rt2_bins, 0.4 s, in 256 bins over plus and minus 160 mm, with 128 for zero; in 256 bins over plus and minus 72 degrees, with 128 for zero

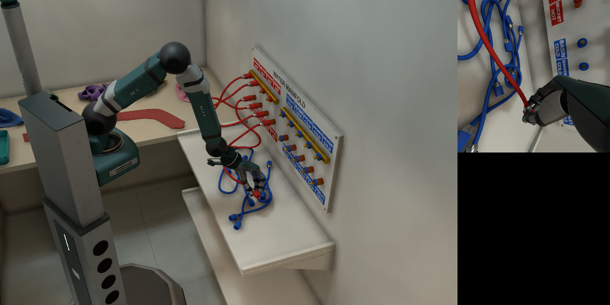R 420 -382 888, -13 -50 -85, 99 -15 -6, 14, tips 14 31 126, 22 60 128, 3 60 129. Base. Camera -600 -1247 2046, 58 56 -59, 70 -72 0

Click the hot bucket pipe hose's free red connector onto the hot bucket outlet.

0 170 184 176 127 146 164 254 128 128 128 128 128 128 128 128 128 128 128 128
